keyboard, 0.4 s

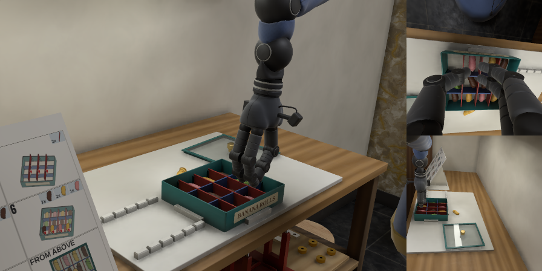R 133 441 985, -7 99 -8, -65 -10 -75, 14, tips 0 -19 177, 15 17 178, -15 17 178. Base. Camera 533, 2 34 94, 100 -5 0

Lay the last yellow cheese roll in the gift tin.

> a37 r3 w33 q28 l1 x1 thumb 0 1 0
